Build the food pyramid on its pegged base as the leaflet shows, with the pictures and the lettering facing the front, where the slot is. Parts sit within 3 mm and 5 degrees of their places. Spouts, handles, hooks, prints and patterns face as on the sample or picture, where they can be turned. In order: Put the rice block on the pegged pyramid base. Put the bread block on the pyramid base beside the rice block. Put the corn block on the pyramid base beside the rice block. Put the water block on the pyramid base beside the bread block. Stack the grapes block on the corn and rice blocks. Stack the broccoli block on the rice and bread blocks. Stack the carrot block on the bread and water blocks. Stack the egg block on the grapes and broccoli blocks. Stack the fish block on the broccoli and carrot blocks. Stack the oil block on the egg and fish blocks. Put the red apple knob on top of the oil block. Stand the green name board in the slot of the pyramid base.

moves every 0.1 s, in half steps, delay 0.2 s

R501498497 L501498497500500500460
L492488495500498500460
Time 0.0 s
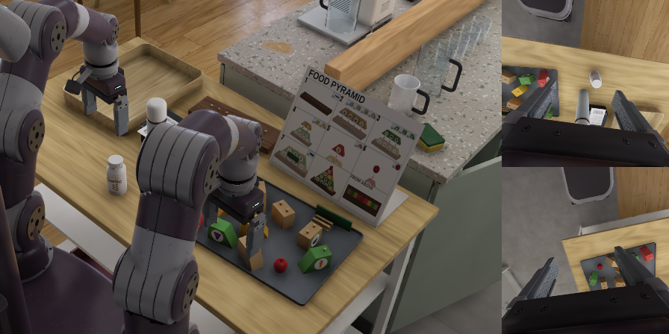C541 R511744474500600499426500567094e491650418 L441750564500600500426500567094e425660506

Re500502500 L480474491500492500461e491478489
L469478484500478500500
R498498497 L458496481500460500500
L458514486500448500500
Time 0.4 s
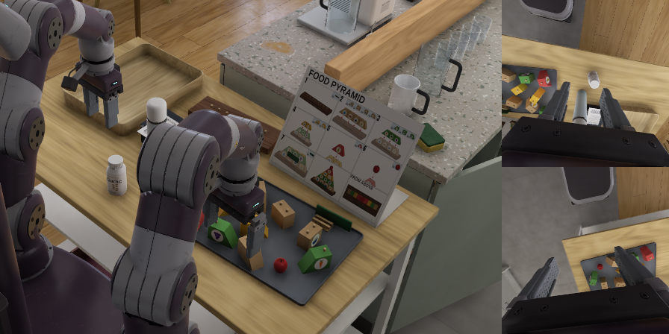C541 R511743474500600499426501567094e491650418 L438747563500600500423500564051e425658504

L467530492500444500500
L482542502500442500500
L500546512501442502500
L511544514501444502500
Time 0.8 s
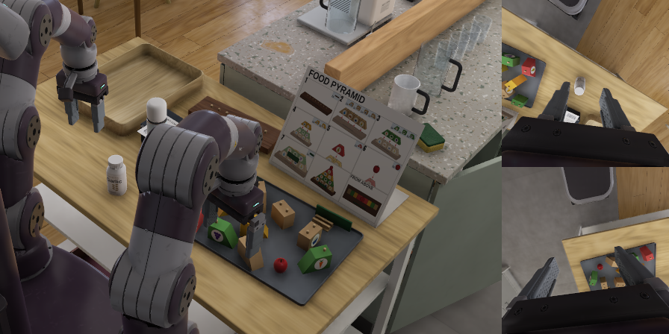C541 R511744474500600499426500567094e491650418 L430752561500600500404500530051e421657503

L516542514500446500500
L514540510500456500500
L510536508500470500500
L505524504502484499500
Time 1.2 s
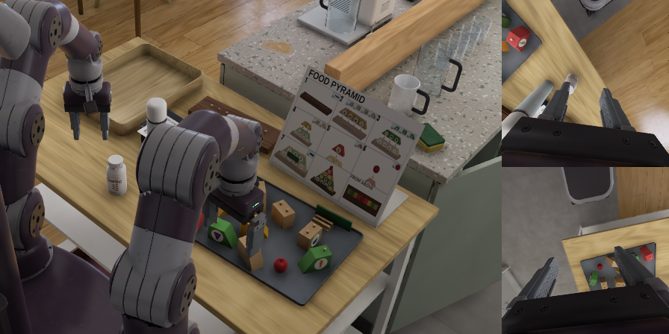C541 R511744474500600499426500567094e491650418 L432762565500600500401500488051e423661510

hold
L501500497
hold
hold
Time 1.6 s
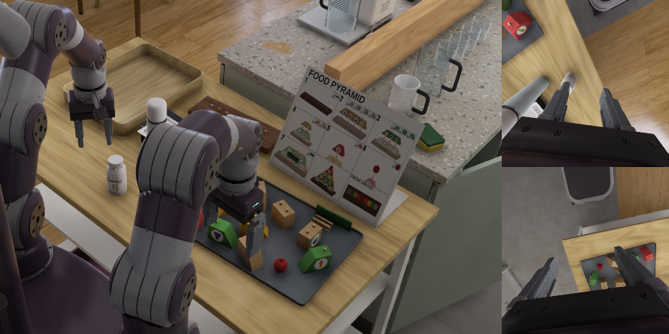C541 R511744474500600499426501567094e491650418 L433767566500600500402500478051e424665514

hold
L499496498
L500494496
hold
hold
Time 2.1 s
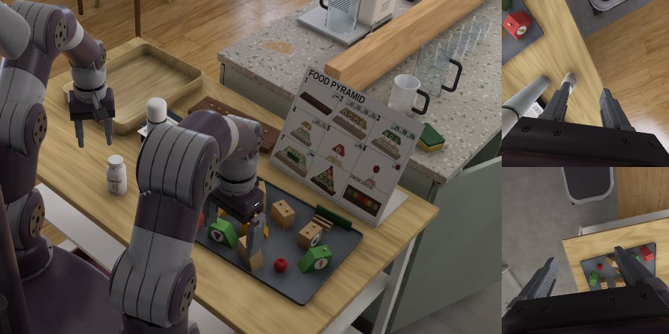C541 R511744474500600499426501567094e491650418 L433767566500600500402500478051e424664514

hold
R501494497 L499492498
R501484497e500484500 L499482498e500484500
R498468497e500466500 L501466497e501468502
R498454497e500456500 L501454497e500458500
